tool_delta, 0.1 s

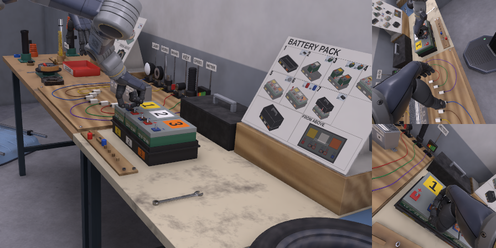R -156 431 1374, 0 100 0, 83 0 56, 0, tips 18 35 107, 19 55 107, 7 44 65, -10 41 58, -22 41 53. L -394 283 1646, -19 97 18, -69 -26 67, 85, tips 15 3 124, 21 -97 125, 4 -97 125, -12 -98 122, -27 -94 107. Base. Camera 534, 2 32 95, 100 -6 0

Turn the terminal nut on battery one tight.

R500500503500500514500t503519488i504484489m500500498r500501499l500501499 L499500500500500500501t500500499i500500500m500500500r500500500l499497499 B500500500
